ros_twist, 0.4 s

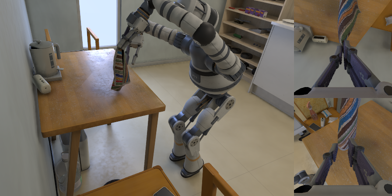R 466 -86 911, 46 59 -67, 79 -62 0, 25. L 545 -7 1030, 58 -4 -81, -19 97 -18, 2. Camera 873 902 1358, -40 -75 -53, -90 43 8

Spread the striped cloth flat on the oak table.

right_twist: {linear: {x: 0.000, y: 0.000, z: 0.000}, angular: {x: 0.00, y: 0.00, z: 0.00}}
right_gripper: {position: 0.025}
left_twist: {linear: {x: 0.000, y: 0.000, z: 0.000}, angular: {x: 0.00, y: 0.00, z: 0.00}}
left_gripper: {position: 0.000}
